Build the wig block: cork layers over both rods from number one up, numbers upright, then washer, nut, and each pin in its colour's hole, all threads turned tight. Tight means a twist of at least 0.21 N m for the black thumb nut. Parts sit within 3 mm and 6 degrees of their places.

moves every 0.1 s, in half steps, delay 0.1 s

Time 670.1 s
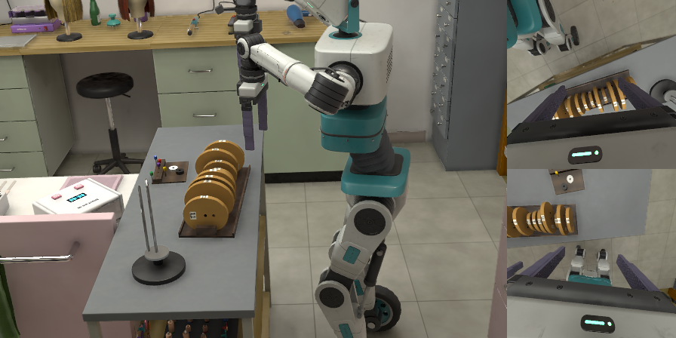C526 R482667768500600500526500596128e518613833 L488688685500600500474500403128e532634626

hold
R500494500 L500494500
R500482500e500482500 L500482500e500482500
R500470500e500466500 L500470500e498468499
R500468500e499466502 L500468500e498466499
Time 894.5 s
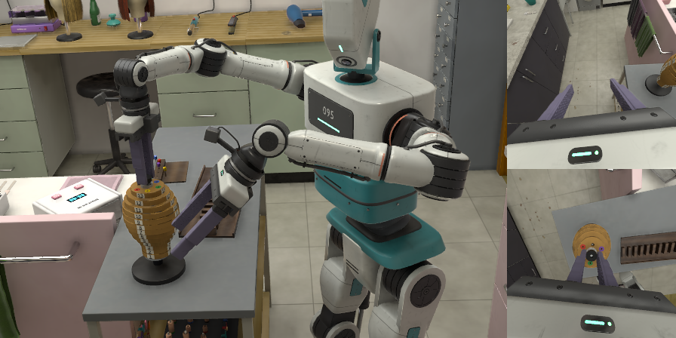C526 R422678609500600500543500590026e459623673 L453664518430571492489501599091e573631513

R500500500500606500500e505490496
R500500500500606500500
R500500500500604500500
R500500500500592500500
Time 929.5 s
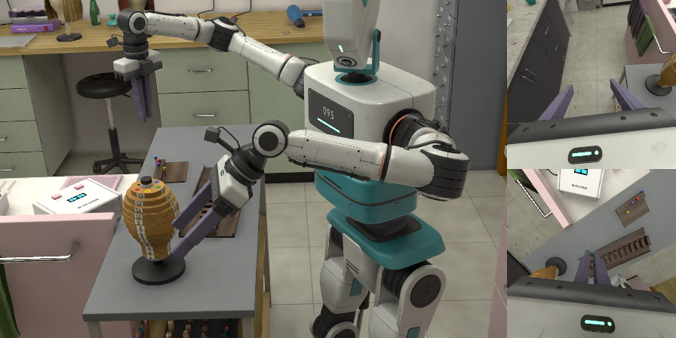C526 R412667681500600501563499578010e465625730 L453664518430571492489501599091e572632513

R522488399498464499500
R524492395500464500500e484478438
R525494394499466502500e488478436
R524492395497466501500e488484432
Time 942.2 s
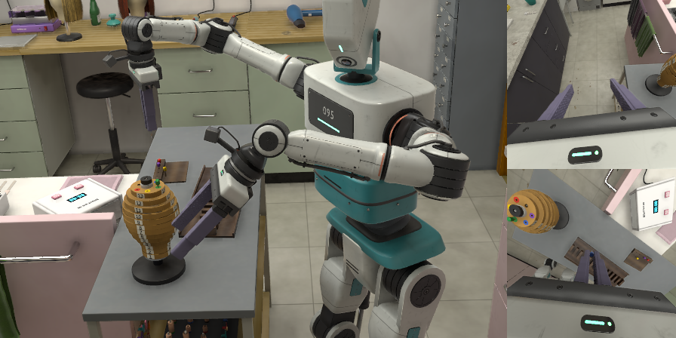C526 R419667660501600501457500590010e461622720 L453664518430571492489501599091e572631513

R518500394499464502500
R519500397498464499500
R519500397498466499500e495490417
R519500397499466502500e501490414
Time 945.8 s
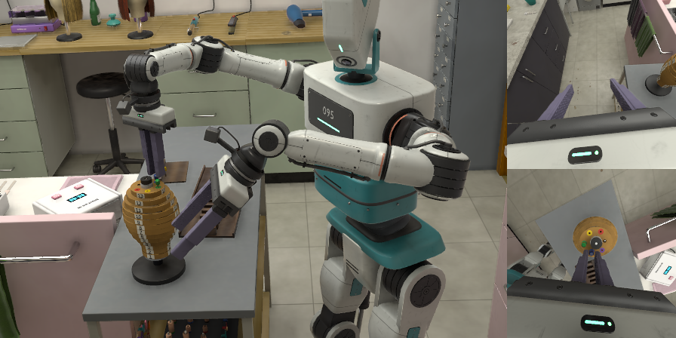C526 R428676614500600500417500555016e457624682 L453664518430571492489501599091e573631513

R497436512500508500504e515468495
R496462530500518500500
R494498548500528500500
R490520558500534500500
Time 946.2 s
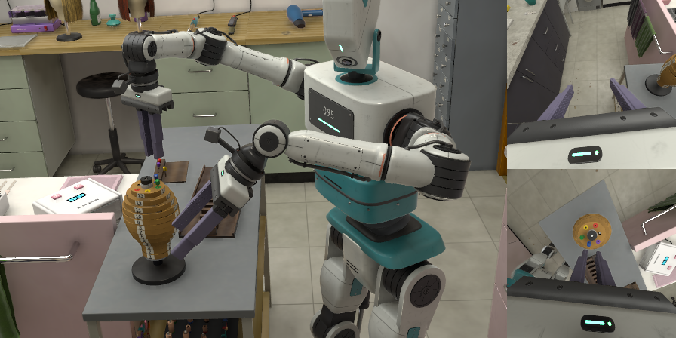C526 R428667619500600500423500564020e459619683 L453664518430571492489501599091e573631513

R490528562500536500500
R493530561500536500500
R493530561500536500500e498508560
R493530561501536498500e504508559
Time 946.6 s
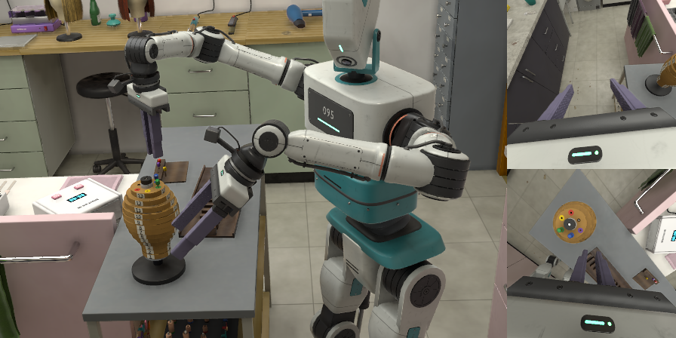C526 R426672631500600500441500580020e457622697 L453664518430571492489501599091e573631513

R491528560500536500500
R490528562500536500500
R492528563500536500500
R493530561501536498500
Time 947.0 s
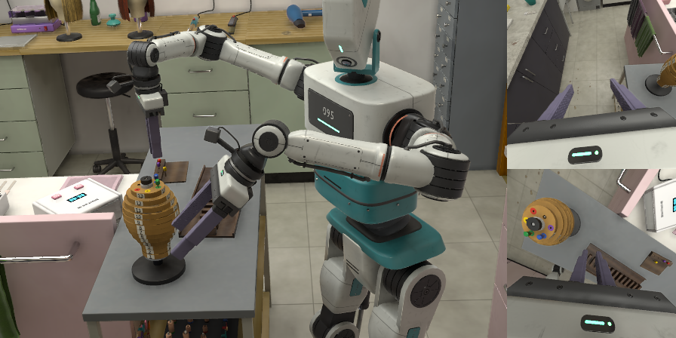C526 R423678645500600500466500594020e457625710 L453665518430571492489501599091e573632513

R493530561501536498500
R493530561500536500500
R491530560500536500500e516510547
R490530562500536500500
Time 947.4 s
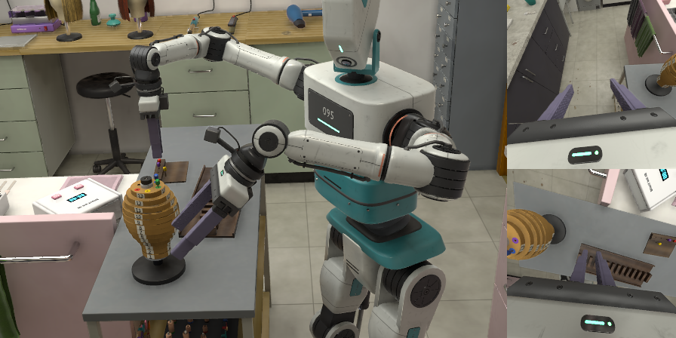C526 R421686660500600500497500600020e460629722 L453664518430571492489501599091e573632513

R493528561500536500500
R493528561501536498500
R490528562503536499500
R491530560502536501500
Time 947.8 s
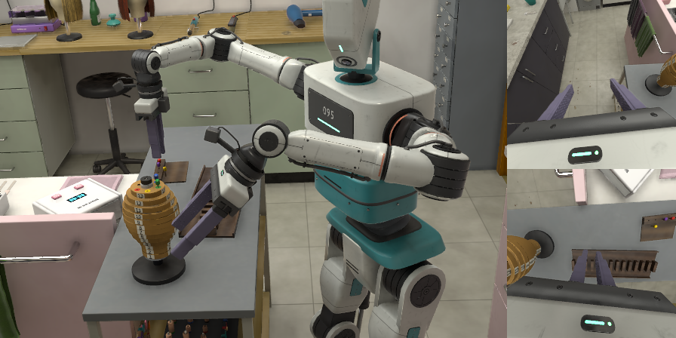C526 R419692674501600500525500597020e463633733 L453664518430571492489501599091e573632513

R493530561500536500500
R492530563500536500500
R490530562500536500500
R491528560500536500500
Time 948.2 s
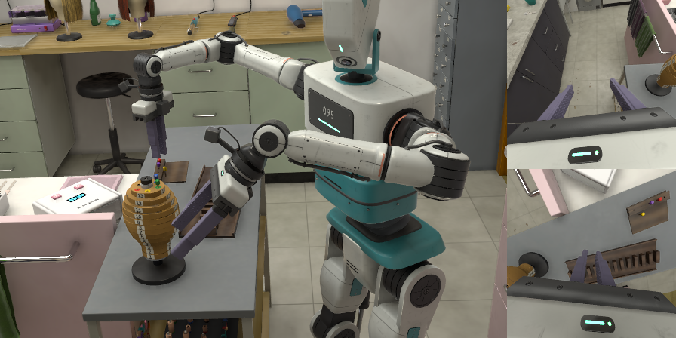C526 R417699688500600500551500586020e468638741 L453664518430571492489501599091e573632513

R493528561502536501500
R493530561502536501500
R491530560500536500500
R491530560500536500500
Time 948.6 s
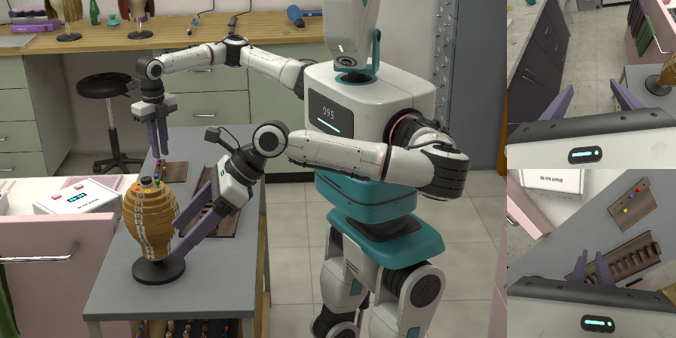C526 R415706701500600500573500568020e473643748 L453664518430571492489501599091e573632513

R492528563500536500500e521506520
R492528563500536500500e519508519
R491528560502536501500
R493532561502536501500
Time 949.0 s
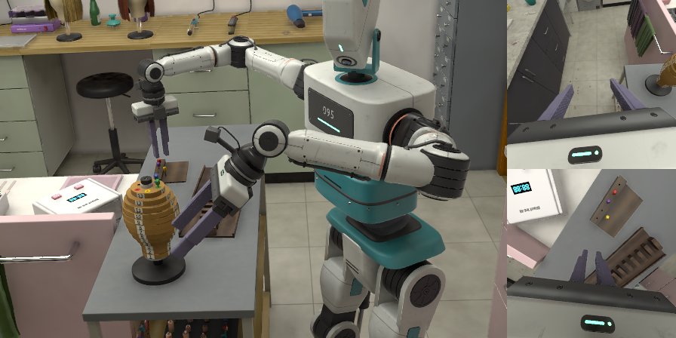C526 R413711713500600499588500548020e477645753 L453664518430571492489501599091e573631513

R491530560500536500500
R490528562500536500500
R491528560500534500500
R493530554502532501500
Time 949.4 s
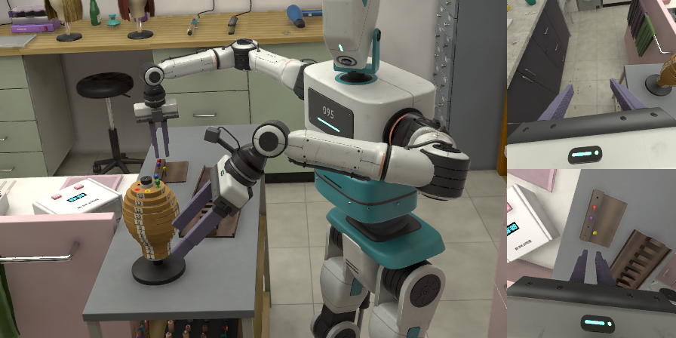C526 R411719729500600500598500518020e481648756 L453665518430571492489501599091e573631513

R495532546502528501500
R495532532500518500500
R497534517500510500500
R500528504
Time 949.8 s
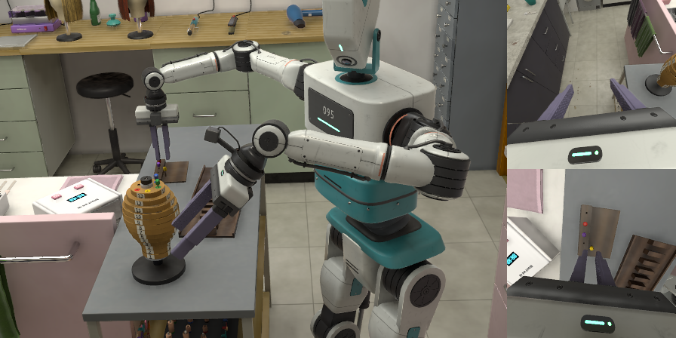C526 R410726738501600499600499501020e482650757 L453664518430571492489501599091e573631513

R500518500
R500508500
hold
hold
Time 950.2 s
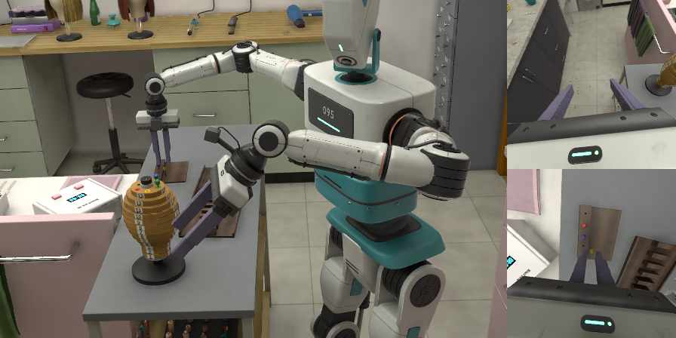C526 R410730738500600500600500500020e481650756 L453664518430571492489501599091e573631513

R500502500
R500506500
R500512500
R500518500
R501520498
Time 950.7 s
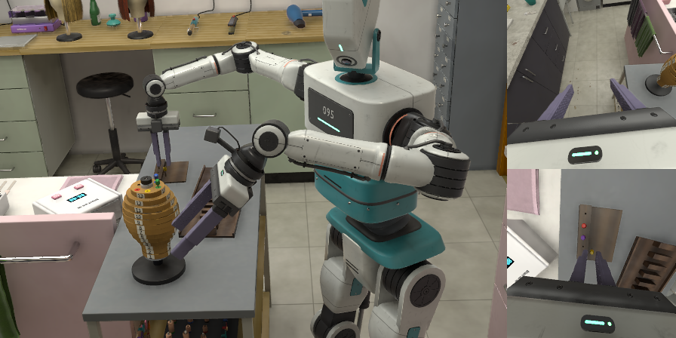C526 R410732738500600500600500500020e481651756 L453664518430571492489501599091e573631513

R501518498
R500512500
R500506500
hold
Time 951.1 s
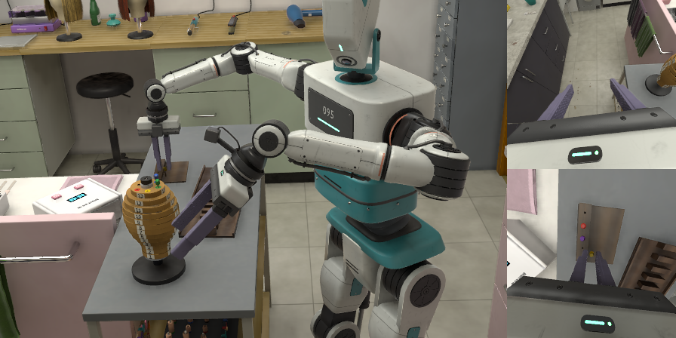C526 R410735738500600500600500500020e481651756 L453664518430571492489501599091e573631513

R500502500
R500502500500500500480
hold
hold
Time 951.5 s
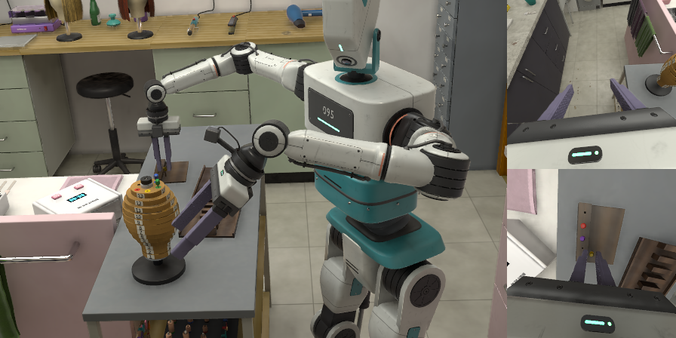C526 R410735738500600500600500500020e481651756 L453664518430571492489501599091e573631513

hold
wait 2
R500496500
R500490500
R500478500
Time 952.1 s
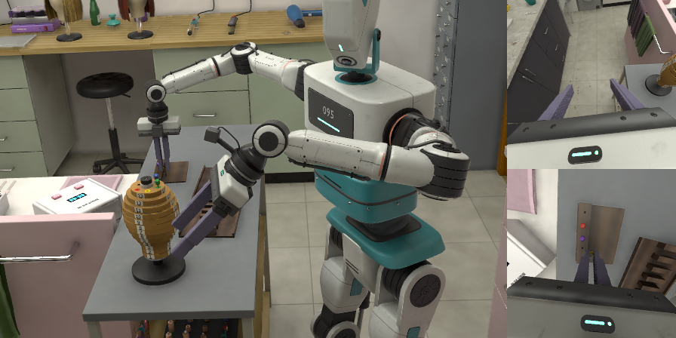C526 R410735738500600500600500500010e481651756 L453664518430571492489501599091e573631513

R500464500
R499444497
R501426494500498500500
R502416478500496500500
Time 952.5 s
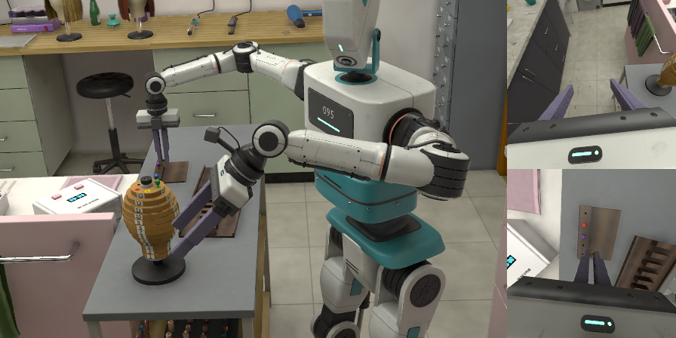C526 R410727738500600500600500500010e482650757 L453664518430571492489501599091e573631513

R503412464501496498500
R504410451501494498500e485476486
R505412442500492500500e482472484
R506412440500490500500e479470480
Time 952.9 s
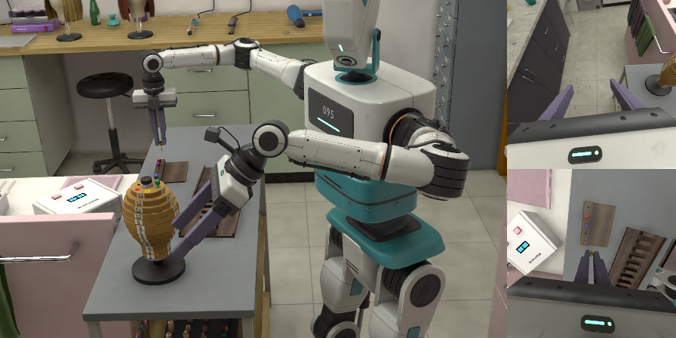C526 R410707730500600500600500503010e481647756 L453664518430571492489501599091e573631513

R506414440501490498500
R505416438499492497500
R505422435498492499500
R505430430500492500500
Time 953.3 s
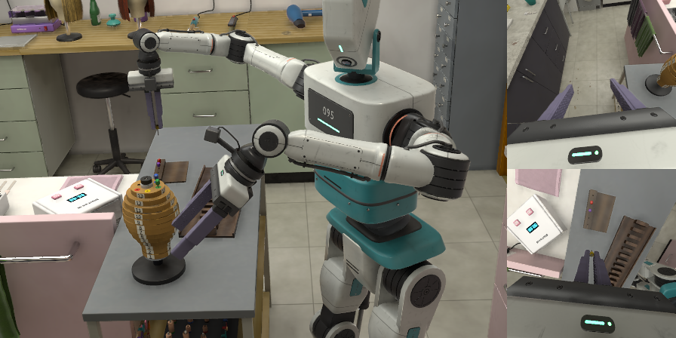C526 R412688717500600500599500510010e476640751 L453664518430571492489501599091e573632513

R507436427500492500500
R506444422500492500500
R508454418498490499500e478462459
R508462411498490499500e479462454
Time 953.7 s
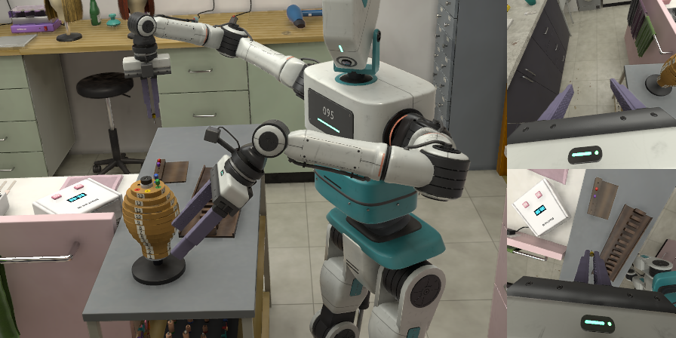C526 R414673701500600500599500517010e470632742 L453664518430571492489501599091e573632513

R508470406500492500500e478466449
R509478402500492500500
R508486399499492502500
R509490398497492501500
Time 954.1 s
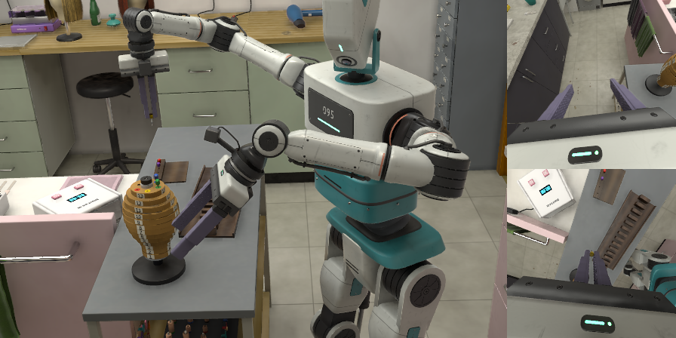C526 R416667683500600501597500523010e465625730 L453664518430571492489501599091e573631513

R510492396498492499500
R509494393500490500500e483476421
R508494392499490502500
R509494393499492502500
